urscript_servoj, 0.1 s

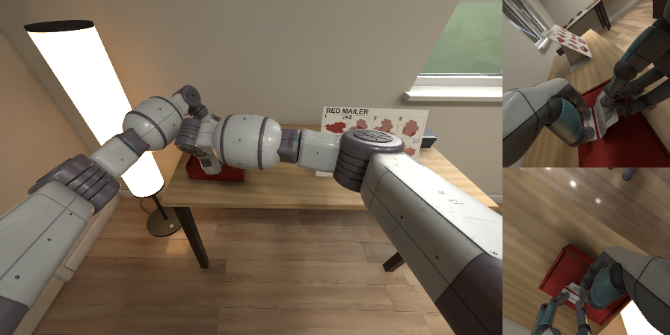R joints 102 9 -90 83 47 -82 -99, 834 134 901, 91 -6 -40, -40 -1 -92, 0, tips 23 44 153, 30 62 154, 7 62 154. L joints 93 23 -57 52 91 -76 -67, 917 129 879, 5 2 -100, -10 99 1, 25, tips 21 -35 153, 30 -79 153, 5 -82 154. Torso joints 448. Base. Head 0 43. Camera 214 0 1410, 73 0 -68, 0 -100 0
servoj([1.7868, 0.1487, -1.5775, 1.4522, 0.8261, -1.4354, -1.7307]) # right
rq_move(255) # right
set_thumb([0.023, 0.044, 0.153]) # right
set_index([0.030, 0.062, 0.154]) # right
set_middle([0.007, 0.062, 0.154]) # right
servoj([1.6252, 0.4056, -0.9902, 0.9021, 1.5821, -1.3186, -1.1747]) # left
rq_move(201) # left
set_thumb([0.021, -0.035, 0.153]) # left
set_index([0.030, -0.079, 0.153]) # left
set_middle([0.005, -0.082, 0.154]) # left
set_torso([0.448])
set_base([0.000, 0.000, 0.0000])
set_head([0.0000, 0.7506])

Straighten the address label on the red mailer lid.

servoj([1.7871, 0.1478, -1.5776, 1.4509, 0.8256, -1.4351, -1.7311]) # right
set_index([0.031, 0.062, 0.153]) # right
servoj([1.6258, 0.4014, -0.9939, 0.8937, 1.5761, -1.3173, -1.1785]) # left
rq_move(185) # left
set_thumb([0.021, -0.031, 0.153]) # left
set_index([0.030, -0.084, 0.154]) # left
set_middle([0.005, -0.083, 0.154]) # left
set_base([0.000, 0.000, 0.0002])
set_head([0.0007, 0.7516])
